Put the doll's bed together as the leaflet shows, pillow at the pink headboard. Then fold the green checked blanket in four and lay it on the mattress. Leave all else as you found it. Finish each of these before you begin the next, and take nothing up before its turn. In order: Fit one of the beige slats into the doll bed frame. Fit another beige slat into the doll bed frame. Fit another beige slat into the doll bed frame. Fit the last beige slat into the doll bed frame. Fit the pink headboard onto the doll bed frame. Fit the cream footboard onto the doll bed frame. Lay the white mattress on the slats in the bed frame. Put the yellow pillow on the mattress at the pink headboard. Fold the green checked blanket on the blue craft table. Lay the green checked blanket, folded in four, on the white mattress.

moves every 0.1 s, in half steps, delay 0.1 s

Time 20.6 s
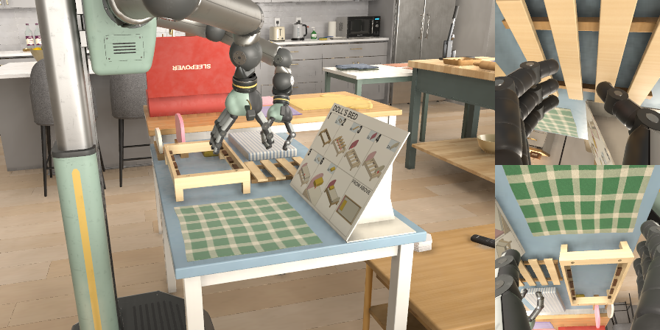C518 R491573542493597525403500475126t500425645i523574647m500574647r477574647e462485461 L522606650487593466598517509041t500530645i523471647m500471647r477471647e469503698

L546484486525494498500e541472430
L544482490524494494500e534472437
L543476492521494493500e529472442
L541474495519494494500e525476441
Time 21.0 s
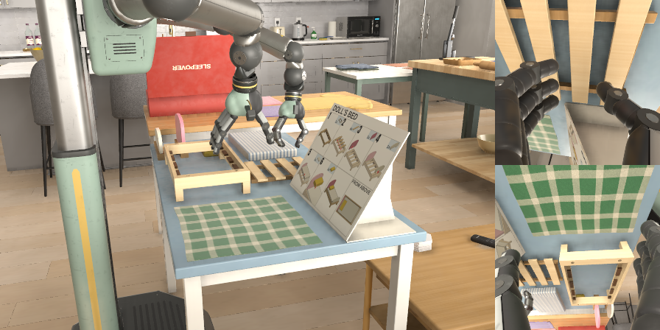C518 R491573542493597525403500475126t500425645i523574647m500574647r477574647e463484461 L533602648491598483598512516041t500530645i523471647m500471647r477471647e477497685

L537476495518494492500e521480447
L533474496516496491500e516482456
L529476496514496492500e512482458
L523480497510496493500e511488465
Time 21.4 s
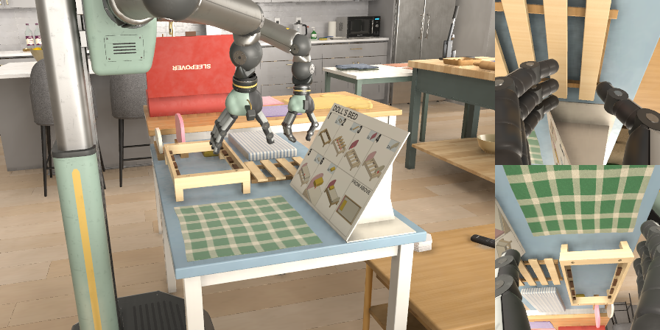C518 R491573542493597525403500475126t500425645i523574647m500574647r477574647e463485461 L541597647496600494598505521041t500530645i523471647m500471647r477471647e480493677

L518482496508498494500e508488468
L513486499507498495500e507490475
L506490499e504500485
L501496502502498499500e501502487
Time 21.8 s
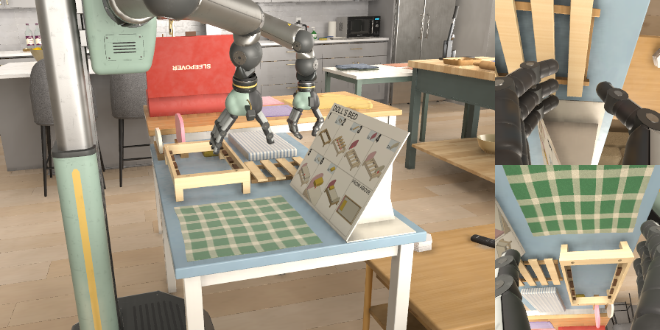C518 R491573542493597525403500475126t500425645i523574647m500574647r477574647e463484461 L545594647500600499597500523041t500530645i523471647m500471647r477471647e481490671

Le502500488
L496496502
hold
hold
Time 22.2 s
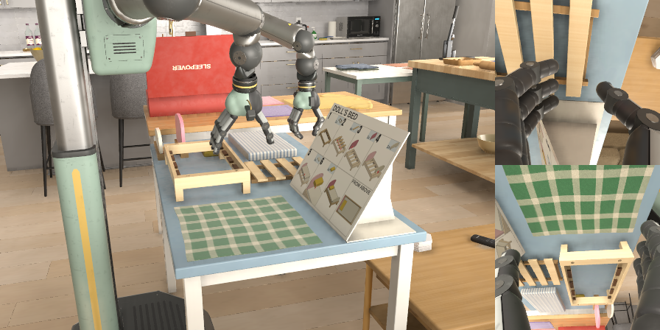C518 R491573542493597525403500475126t500425645i523574647m500574647r477574647e463484461 L545594647500600500597500523041t500530645i523471647m500471647r477471647e482490671

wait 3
L495498504
hold
L496498502
hold
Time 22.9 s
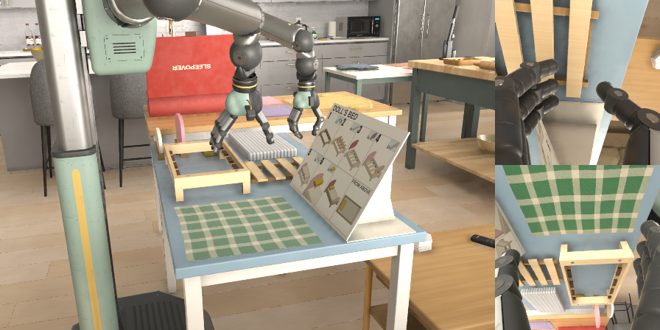C518 R491573542493597525403500475126t500425645i523574647m500574647r477574647e463484461 L545594647500600500597500523041t500530645i523471647m500471647r477471647e481489671

L496502502
L496524502
L497548503
L495564504500502500500
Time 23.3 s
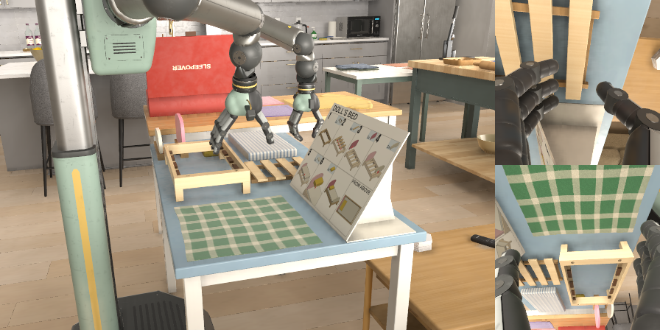C518 R491573542493597525403500475126t500425645i523574647m500574647r477574647e463484461 L545599647500600500597500523041t500530645i523471647m500471647r477471647e481493669

L495570504
L497568503
L497560503
L496546502
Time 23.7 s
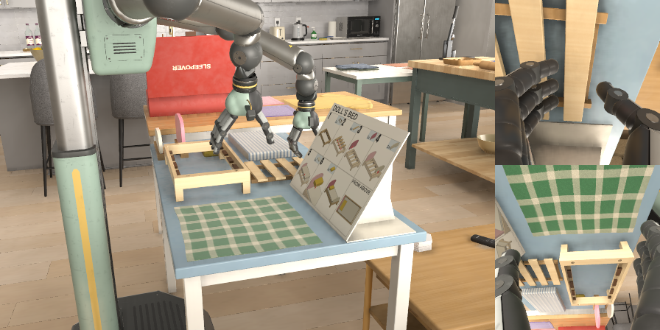C518 R491573542493597525403500475126t500425645i523574647m500574647r477574647e463484461 L545613648499600500597501523041t500530645i523471647m500471647r477471647e481503664

L494536502
L496532502
L494528502
L496514500
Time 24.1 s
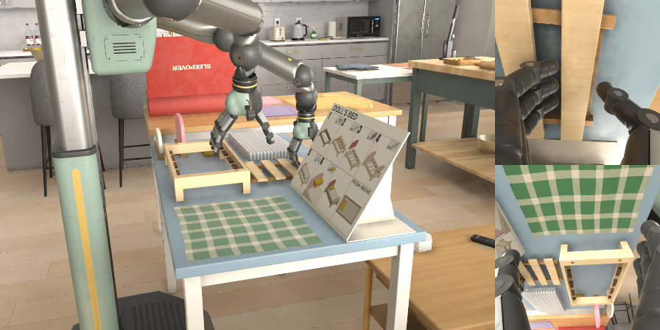C518 R491573542493597525403500475126t500425645i523574647m500574647r477574647e463484461 L545622648499600500597501523041t500530645i523471647m500471647r477471647e478513655

hold
L496498502
hold
hold
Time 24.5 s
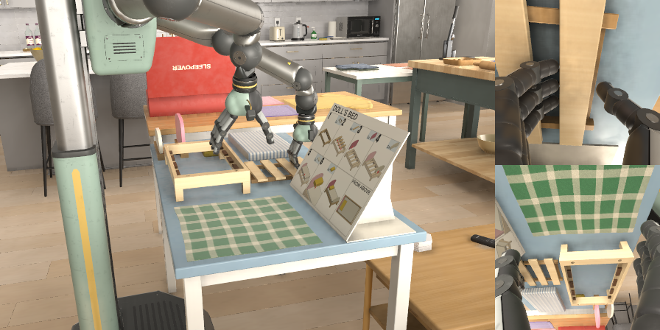C518 R491573542493597525403500475126t500425645i523574647m500574647r477574647e463484461 L545623648500600500597501523041t500530645i523471647m500471647r477471647e478514653

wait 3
L492496501
hold
L494496502
hold
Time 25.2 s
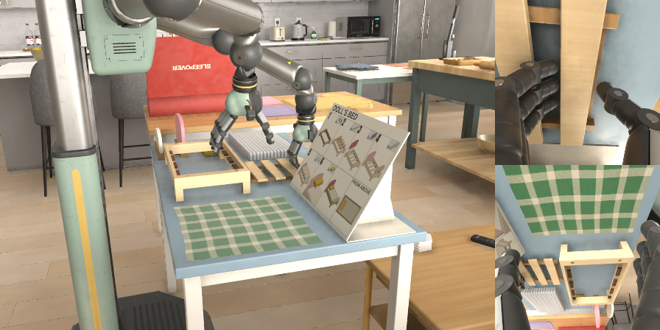C518 R491573542493597525403500475126t500425645i523574647m500574647r477574647e463484461 L545623648500600500597500523041t500530645i523471647m500471647r477471647e478514654

hold
Lt500496500i500504500m500504500r500504500
Lt500495500i500505500m500505500r500505500
Lt500495500i500505500m500505500r500505500
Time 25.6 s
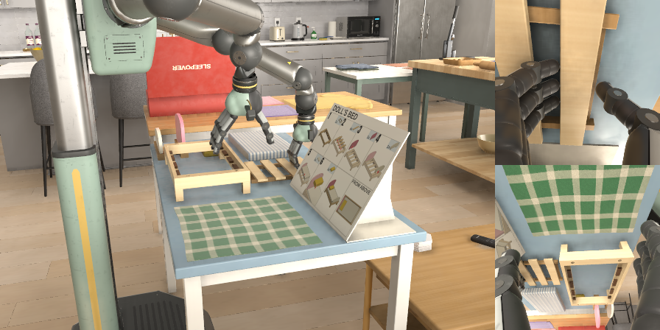C518 R491573542493597525403500475126t500425645i523574647m500574647r477574647e463484461 L545623648500600500597500523038t500529645i523473647m500473647r477473647e478514654

Lt500495500i500505500m500505500r500505500
Lt500496498i500502499m500502499r500502499
Lt500485495i500507498m500507498r500507498
Lt500476490i500512496m500512496r500512496
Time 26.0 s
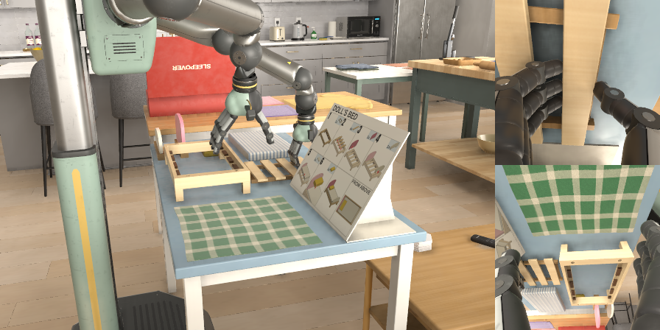C518 R491573542493597525403500475126t500425645i523574647m500574647r477574647e463484461 L545623648500600500597500523032t500526645i523476647m500476647r477476647e478514654

Lt500474489i500513496m500513496r500513496
Lt500474489i500515495m500515495r500515495
hold
L490486502t500475490
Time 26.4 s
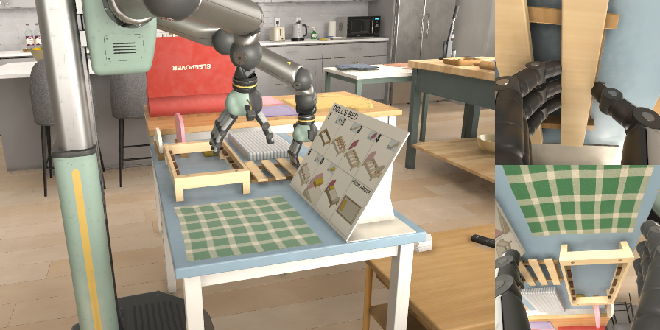C518 R491573542493597525403500475126t500425645i523574647m500574647r477574647e463484461 L545623648500600500597500523029t500523644i523477646m500477646r477477646e478514654

L487464501500502500500
L475452498501510497500
L454458489501522497500e499458592
L441462484501530497500e491470585
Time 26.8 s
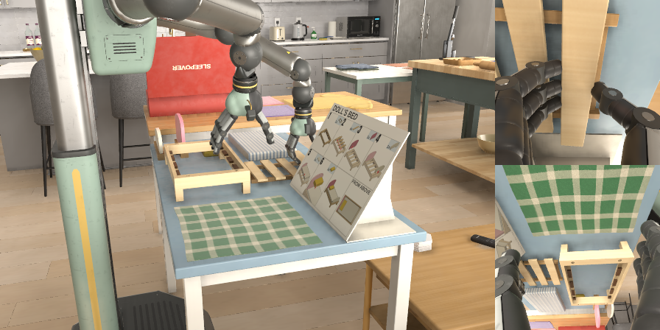C518 R491573542493597525403500475126t500425645i523574647m500574647r477574647e463484461 L542616647501600501598499517029t500524644i523477646m500477646r477477646e480506665

L432462479501534497500e490466572
L428464479500536496500
L425464478500536496500
L425464478501536497500
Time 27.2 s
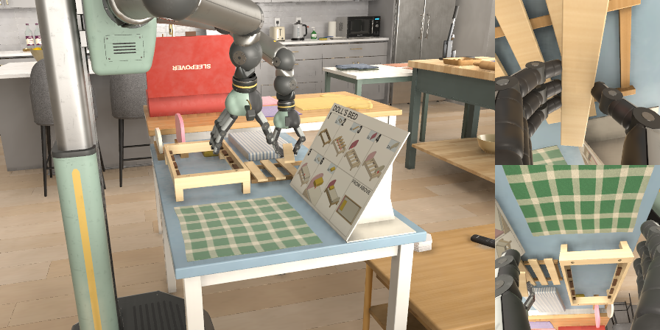C518 R491573542493597525403500475126t500425645i523574647m500574647r477574647e462485461 L527608643505600501599495491029t500524644i523477646m500477646r477477646e477498684

L429470476501536497500
L427476473499536498500
L429482468499538498500
L432488464498536496500
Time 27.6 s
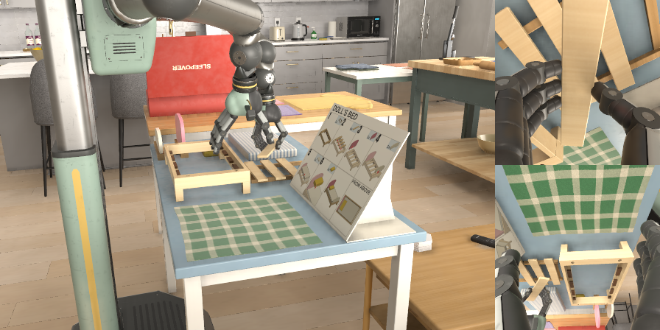C518 R491573542493597525403500475126t500425645i523574647m500574647r477574647e463485461 L512602637508600500593493464029t500524644i523477646m500477646r477477646e474492692

L434492459498536496500
L434494459497536497500
L434496459497536497500e504496489
L436496458498536496500e508494483
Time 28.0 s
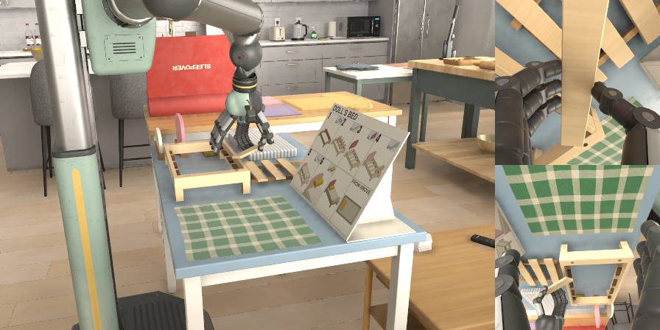C518 R491573542493597525403500475126t500425645i523574647m500574647r477574647e463485461 L497601628510599496579489440029t500524644i523477646m500477646r477477646e474490693

L435496456498536496500e509500481
L433496457497536497500e507502482
L434496459497536497500
L434496459498536496500
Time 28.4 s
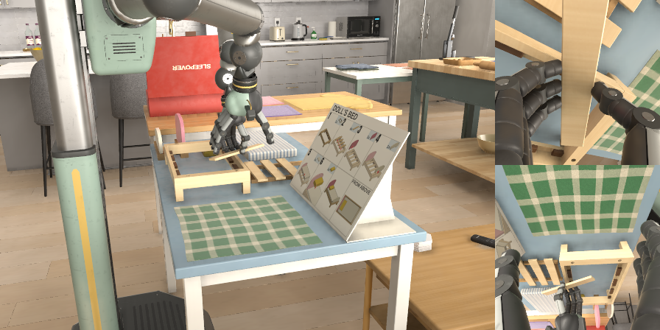C518 R491573542493597525403500475126t500425645i523574647m500574647r477574647e463484461 L483600619511599491559486421029t500524644i523477646m500477646r477477646e476490690

L434498459498536496500
L436496458498536496500
L439496461498534496500
L446500467497530497500
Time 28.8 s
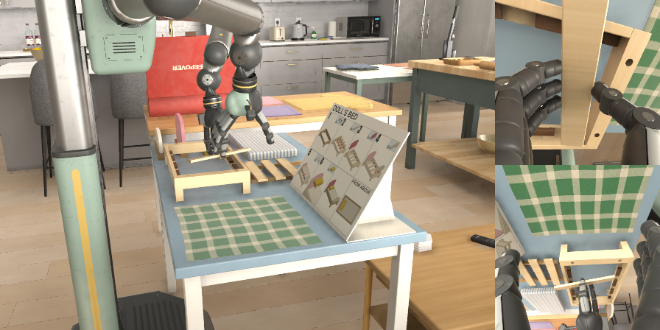C518 R491573542493597525403500475126t500425645i523574647m500574647r477574647e463484461 L468599608511598486532484407029t500524644i523477646m500477646r477477646e479492681

L462512477497520497500
L477518488499510498500
L489512496500504500500
hold
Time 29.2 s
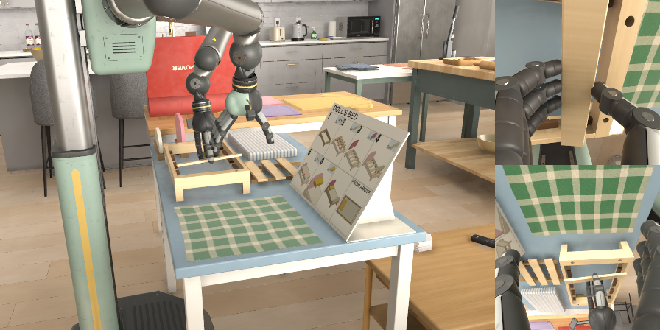C518 R491573542493597525403500475126t500425645i523574647m500574647r477574647e463484462 L463602605511598484522482404029t500524644i523477646m500477646r477477646e479495677

hold
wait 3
L501500502
hold
hold
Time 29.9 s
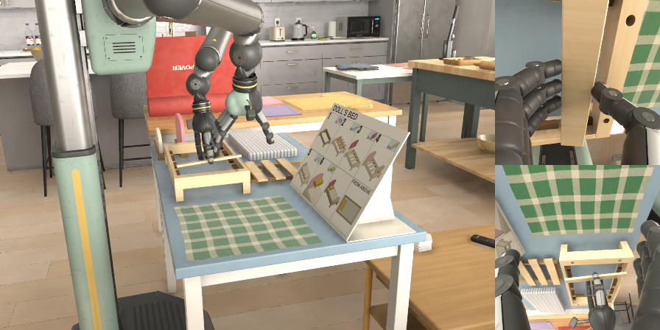C518 R491573542493597525403500475126t500425645i523574647m500574647r477574647e463484461 L463602605510598484522482404029t500524644i523477646m500477646r477477646e479495678

L498504501
L499510498501500497500
L497516499
L496518502
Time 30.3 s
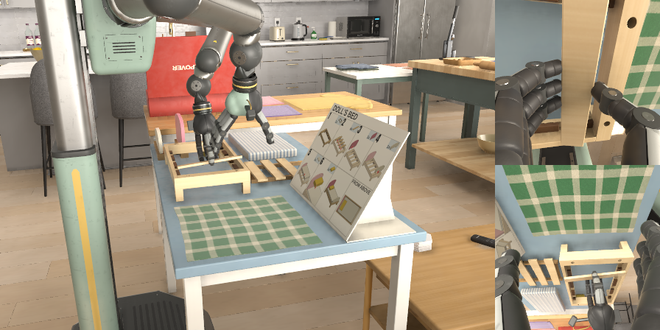C518 R491573542493597525403500475126t500425645i523574647m500574647r477574647e463484461 L463604605511598484522482404029t500524644i523477646m500477646r477477646e479496677

L494514501
L491510500
L493512499499500503500
L496518500500500504500
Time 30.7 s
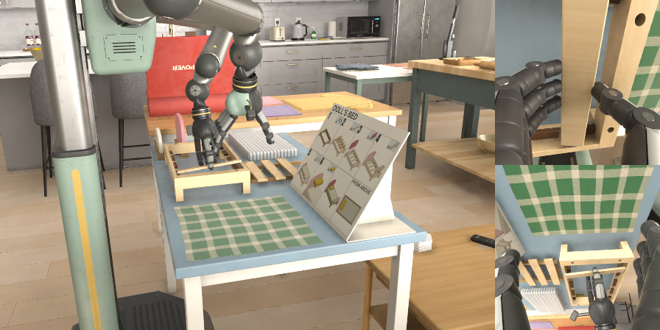C518 R491573542493597525403500475126t500425645i523574647m500574647r477574647e463484461 L462607605511598485522482404029t500524644i523477646m500477646r477477646e479499676

L501522502499500507500
L503520503498502510500
L500512504497500508500
L498504505499500503500
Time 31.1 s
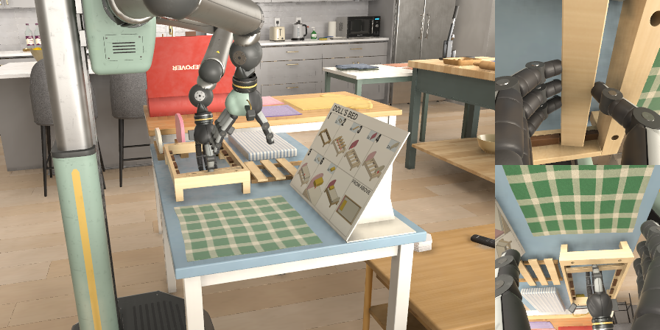C518 R491573542493597525403500475126t500425645i523574647m500574647r477574647e463484461 L463612604506599484523483404029t500524644i523477646m500477646r477477646e478502678

L497502503507500501500
L498502501517500504500
L499504498518500505500
L497506499514500503500
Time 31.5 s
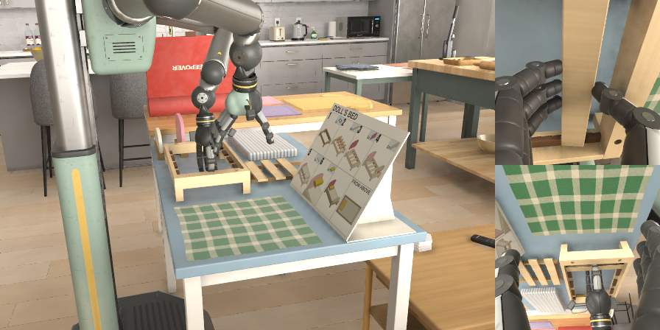C518 R491573542493597525403500475126t500425645i523574647m500574647r477574647e463484461 L462613605502600491523491403029t500524644i523477646m500477646r477477646e480502671

L498502501507500501500
hold
hold
hold
